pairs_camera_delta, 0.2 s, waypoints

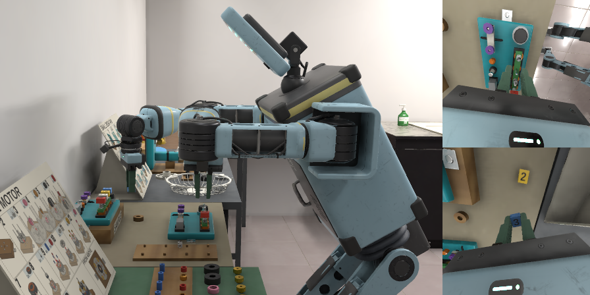R -301 133 1794, -2 99 17, -38 -16 91, 19. L -54 138 1594, -2 99 17, 100 3 -6, 20. Base. Camera 1297, 2 -99 -16

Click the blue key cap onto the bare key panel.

R: position x=+39 y=-24 z=-32 rotation rx=-0.1 ry=+3.4 rz=+0.1 grip=-19 | L: position x=-10 y=+2 z=-47 rotation rx=-0.6 ry=+16.1 rz=+2.6 | base forward=+0 left=+0 turn_left=+0.0
